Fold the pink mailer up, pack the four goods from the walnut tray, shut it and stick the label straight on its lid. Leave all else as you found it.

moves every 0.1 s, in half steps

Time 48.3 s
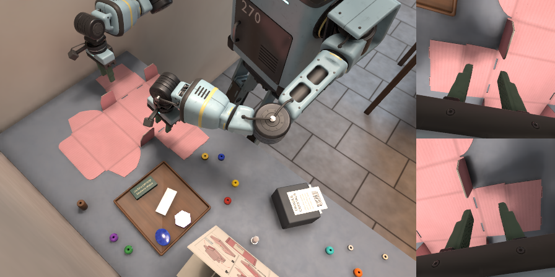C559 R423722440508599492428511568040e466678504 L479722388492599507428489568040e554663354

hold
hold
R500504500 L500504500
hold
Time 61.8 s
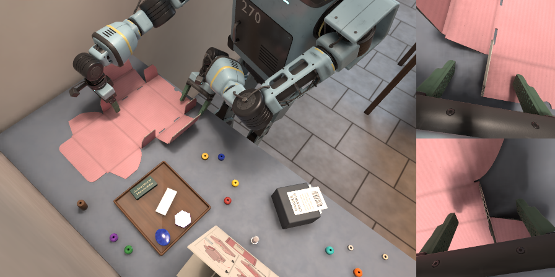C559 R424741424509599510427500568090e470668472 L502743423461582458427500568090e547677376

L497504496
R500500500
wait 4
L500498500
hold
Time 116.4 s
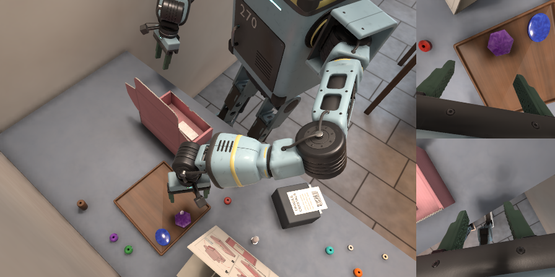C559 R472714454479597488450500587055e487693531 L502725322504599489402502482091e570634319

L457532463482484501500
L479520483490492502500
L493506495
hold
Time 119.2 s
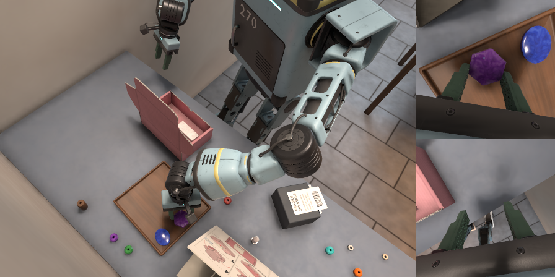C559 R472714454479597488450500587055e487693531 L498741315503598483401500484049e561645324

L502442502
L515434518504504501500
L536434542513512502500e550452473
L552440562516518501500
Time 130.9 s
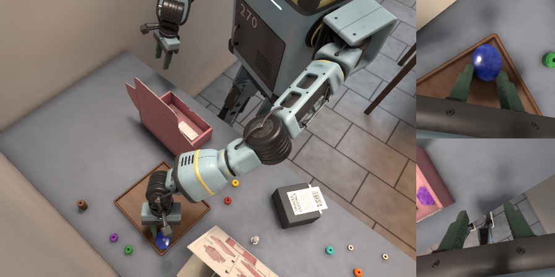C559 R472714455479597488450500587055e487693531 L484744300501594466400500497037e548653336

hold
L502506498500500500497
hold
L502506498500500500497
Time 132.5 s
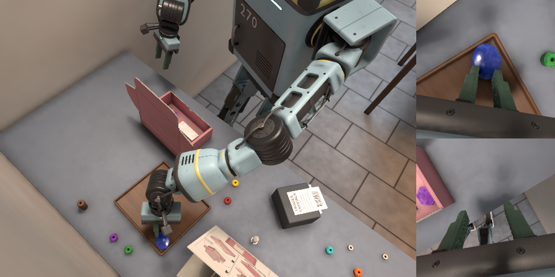C559 R472714455479597488450500587055e487693531 L484743300500594466400499497021e548653335

hold
L503510495500500498497
hold
L503512495500500500497
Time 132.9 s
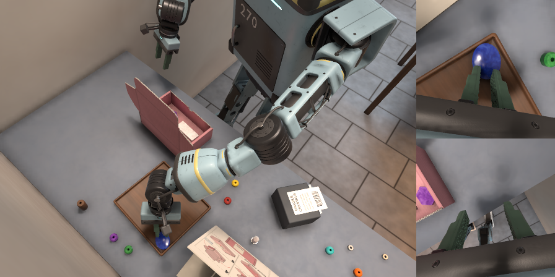C559 R472714455479597488450500587055e487693531 L484743300501594465400500497017e548653336

hold
L504512497500500500497
hold
L503512495502500498497
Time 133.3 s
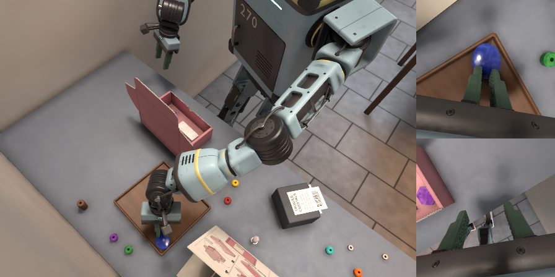C559 R472714455479597488450500587055e487693531 L484743300500594465400499497013e548652335

Le493502505
L503512495500500498497
hold
L506512497500500500497
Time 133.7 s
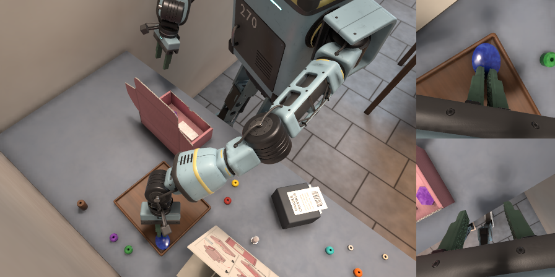C559 R472714455479597488450500587055e487693531 L484743300501594466400500497006e547652336

hold
hold
hold
L504504497
L504490497
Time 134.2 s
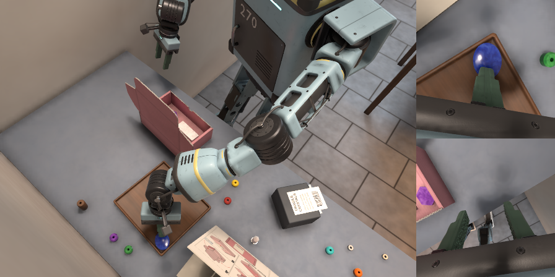C559 R472714455479597488450500587055e487693531 L484743300501594466400500497000e548651335

L504466499
L503440504
L516436520506506497500
L539444546511514494500e548440459
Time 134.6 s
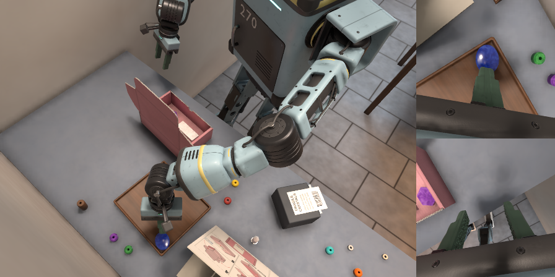C559 R472714454479597488450500587055e487693531 L486732301501594467400501499000e552643330

L557452567517522493500e559442455
L567460578519526493500e566452458
L567468582519526493500e563464466
L568472583517528493500e558472471
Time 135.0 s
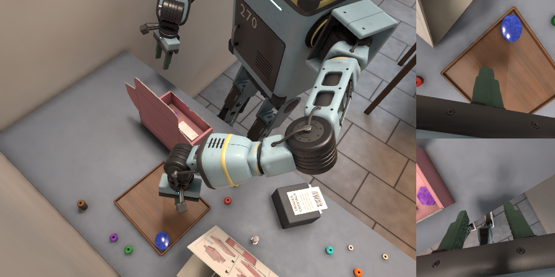C559 R472714454479597488450500587055e487693531 L499723317500598479402504517000e566632321

L564472586515528495500e555476478
L563480592516530497500e547482481
L555478594514530500500
L550484597510530500500
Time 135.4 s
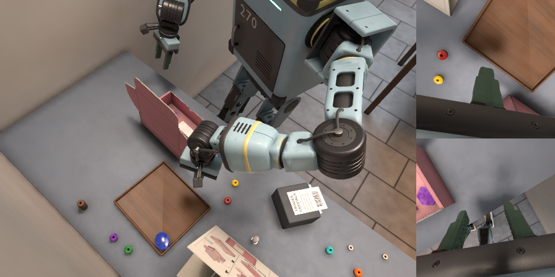C559 R472714454479597488450500587055e487694531 L510717334498599488407503536000e577628317

L536482601507532503500
L522490604505530505500
L503496607501528508500e460496515
L480498605497526509500e432498526
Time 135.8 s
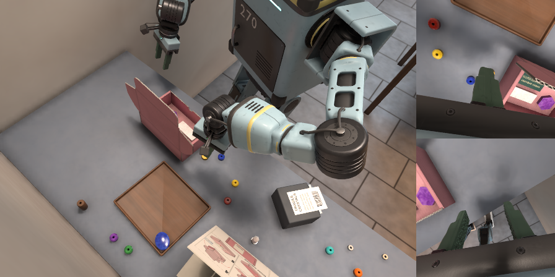C559 R472714454479597488450500587055e487693531 L516714359492599494419497558000e574627318

L461502600494522509500e413504538
L447508593494516509500e403512548
L434506585492512512500e403510558
L428510578490508510500e404514566
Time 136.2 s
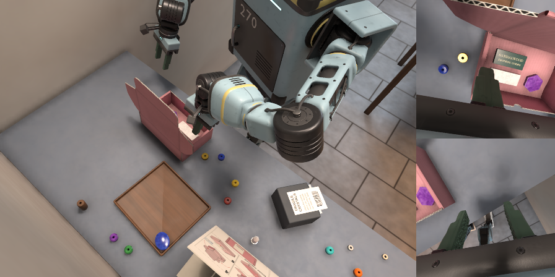C559 R472714454479597488450500587055e487693531 L505715380483598489428495569000e554628328

L422510573489506508500e410514575
L419512569489504508500e419516579
L416512566489502508500e428518584
L416516564489500506500e434522589
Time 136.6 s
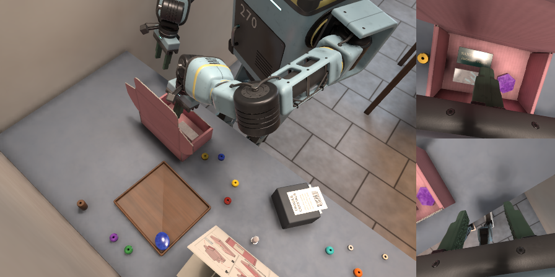C559 R472714454479597488450500587055e487693531 L490717393478596482430497571000e535632345

L422516554491500504500e446522583
L442516541494500501500e463520564
L464514525496500501500
L483508509
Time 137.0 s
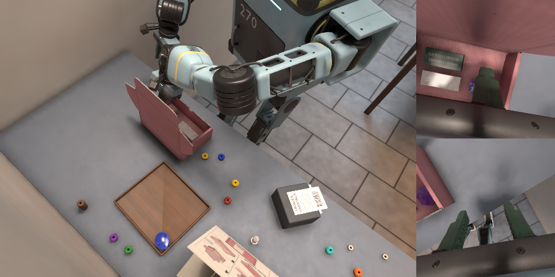C559 R472714454479597488450500587055e487693531 L474721404477594476430501571000e526636359

L496502501
hold
hold
L520496484501494504500
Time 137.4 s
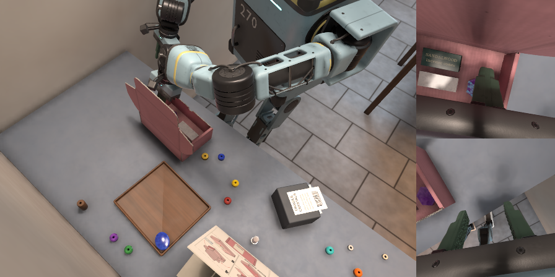C559 R472714454479597488450500587055e487693531 L474721404476594476430500571000e526636360

L543492468501488508500
L568490447506484509500
L585492432508480511500e556484415
L590492421508478511500e569484411
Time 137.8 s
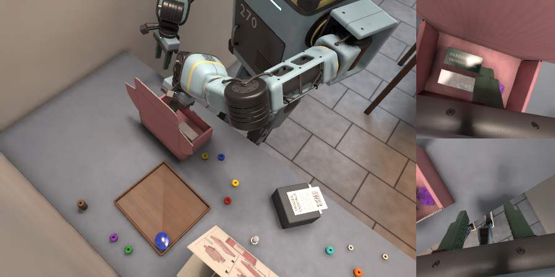C559 R472714454479597488450500587055e487693531 L487719394472593476422493563000e535634346

L587490420510478508500e583488408
L580488415514478508500e598490410
L573488408515476505500e613488413
L559486398514476501500e621486424
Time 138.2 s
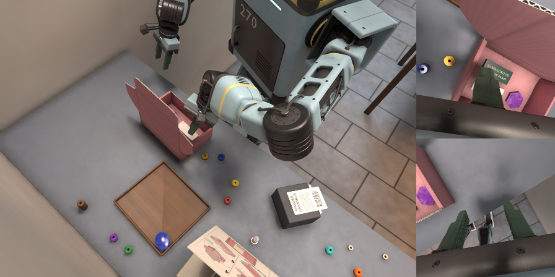C559 R472714454480597488450500587055e487693531 L505717376470593480414482547000e556631326

L542484393514478500500e623482438
L519488389513478496500e604482457
L494488385511478494500e575482475
L470494388506480491500e531486490
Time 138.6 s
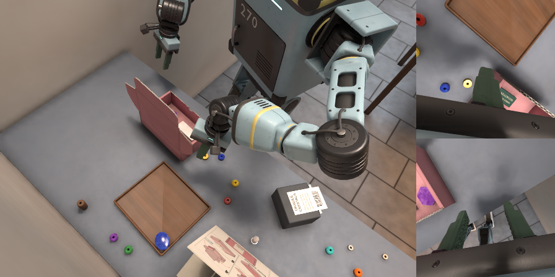C559 R472714454479597488450500587055e487693531 L510714351475596485407480530000e578627316

L454500390502480487500e494494501
L441504395496478489500e463498511
L437514397490476488500e442506518
L437522399483476487500e428516527
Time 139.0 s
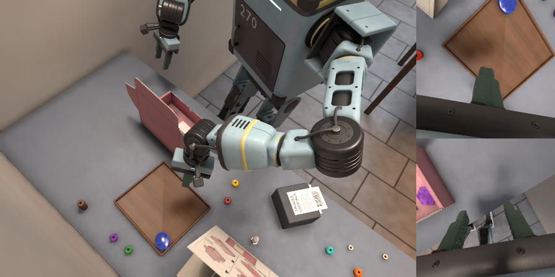C559 R472714454479597488450500587055e487694531 L499715328487597480402489514000e572627318

L440528401479476487500e421524536
L445538406478474490500e420534543
L452544413476474492500e419544549
L465548431479478494500
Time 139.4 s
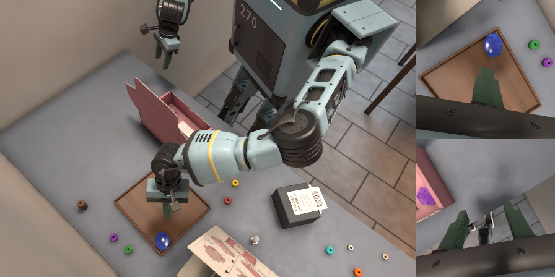C559 R472714454479597488450500587055e487693531 L487723307500593464400499496000e555634327

L477544453483484495500
L490532475487492498500
L497514492
L500502498498500500500
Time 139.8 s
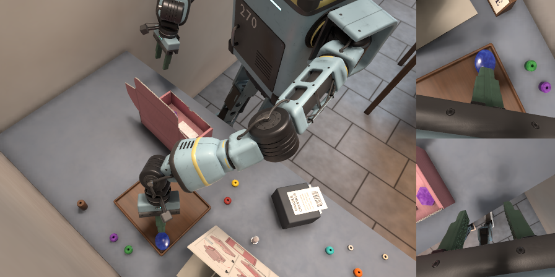C559 R472714454479597488450500587055e487693531 L484729300505590457401500488000e548641333

hold
hold
hold
hold
L500514488
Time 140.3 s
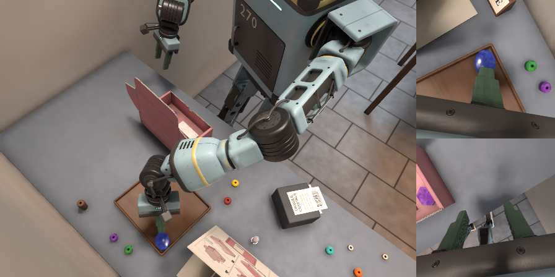C559 R472714454479597488450500587055e487693531 L484729300505590457401500488000e548642333

L500530476
L501540473
L500540478
L500536488
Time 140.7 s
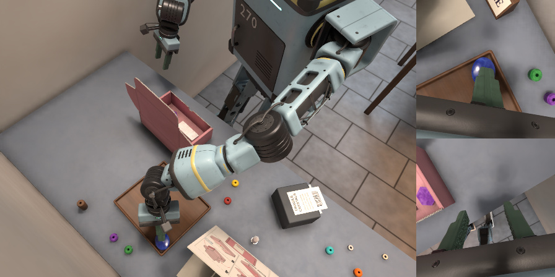C559 R472714454479597488450500587055e487693531 L484735295505590457401500488000e546649336

L501530494
L499524496
L500518498
hold
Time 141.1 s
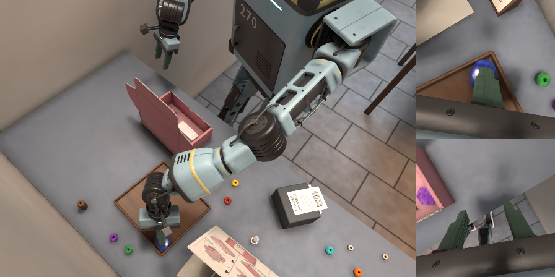C559 R472714454479597488450500587055e487693531 L484742294505590457401500488000e545654339

L500502500
hold
hold
L500504500
L500506500
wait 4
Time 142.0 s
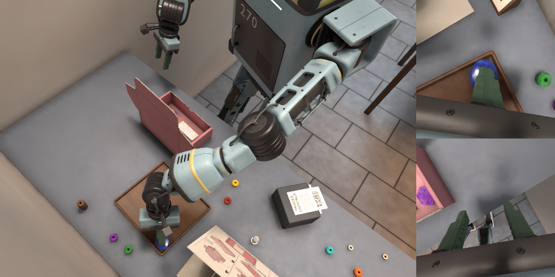C559 R472714454479597488450500587055e487693531 L484742294505590456401500489000e545654339

L499506506
L501506516
L499506529
L500506536
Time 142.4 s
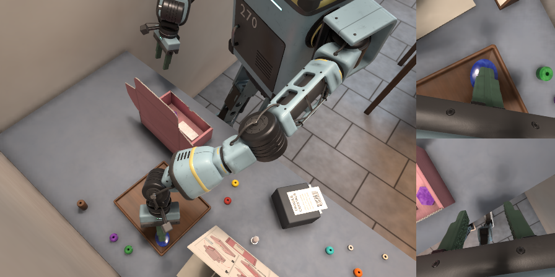C559 R472714454479597488450500587055e487693531 L484742297505590456401500489000e545653338

L499506539e498486498
L500506536
L500506533
L502506524
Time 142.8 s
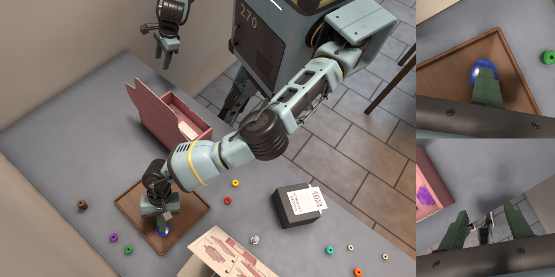C559 R472714454479597488450500587055e487693531 L484742304505590456401500489000e545650338

L502506514
hold
hold
L501492506506496501540
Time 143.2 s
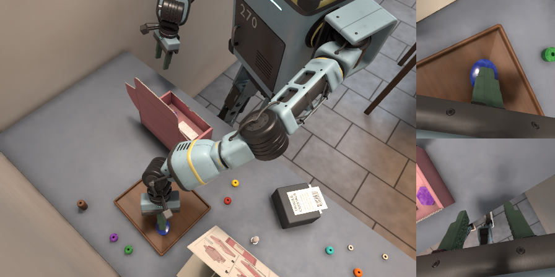C559 R472714454479597488450500587055e487693531 L484742305505590456401500488000e545650337

L500478510514490501540
L497458515521484502540
L495450527523482504540
L493462532521484504529
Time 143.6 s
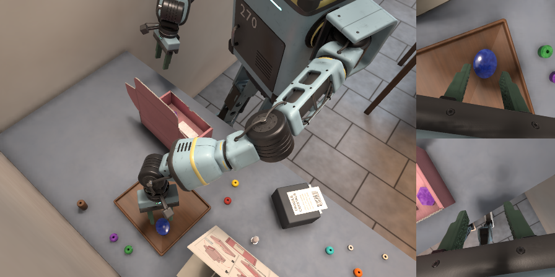C559 R472714454479597488450500587055e487693531 L483735309507595469402500478045e547646334

L493480530517488503500
L495494519
hold
hold
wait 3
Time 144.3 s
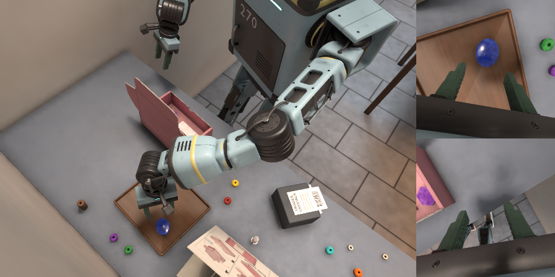C559 R472714454479597488450500587055e487693531 L482732313507597476404500473060e547644334

hold
L500502500
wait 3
L505512483
L509524468500498500500
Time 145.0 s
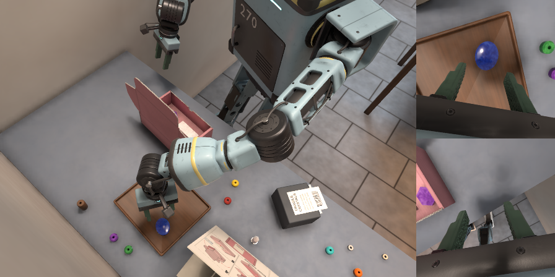C559 R472714454479597488450500587055e487693531 L482733312507597476404500473060e547645334

L509536468
L504540477
L502540489500498500500
L501534496
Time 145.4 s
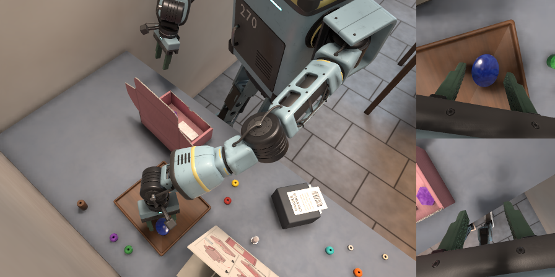C559 R472714454479597488450500587055e487693531 L484742306507597477404500471060e546652337

L500526498
L500518500
L500510500
hold
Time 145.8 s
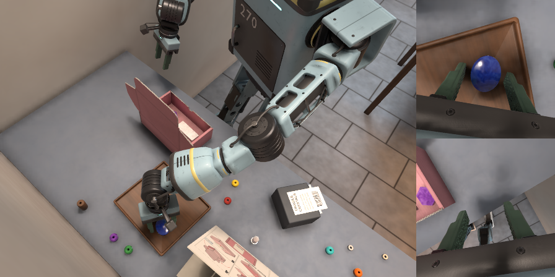C559 R472714454479597488450500587055e487693531 L484745306507597477404500471060e545656339

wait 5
L500498500
hold
hold
hold
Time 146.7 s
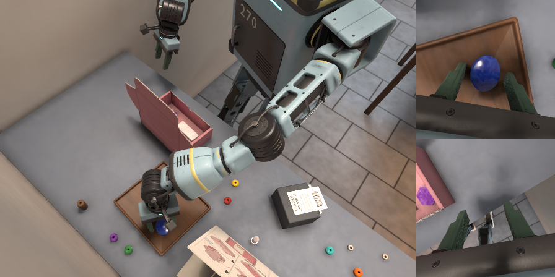C559 R472714454479597488450500587055e487693531 L484745306507597476404500471060e545655339

L500500500500500500497
hold
L500500500500500500497
hold
